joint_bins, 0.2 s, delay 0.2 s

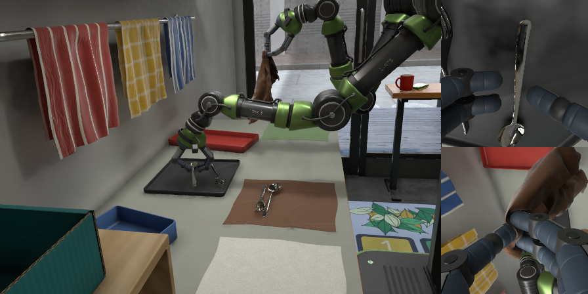R joints -34 26 138 -41 -90 -161, 548 -33 378, 62 0 -78, -77 21 -61, 0, tips 0 -6 145, 12 5 148, -12 7 147. L joints 1 38 62 -9 -60 -158, 763 247 38, 4 -10 -99, 94 33 0, 20, tips 0 19 129, 12 -18 130, -12 -18 130. Torso joints 549. Base. Camera 381 1334 515, 24 -91 -33, -97 -24 -6

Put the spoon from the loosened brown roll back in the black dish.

128 128 128 128 128 128 0 128 128 128 128 128 128 128 128 128 130 119 152 135 115 126 41 128 128 128 128 128 128 128 128 128 128 128 128 128
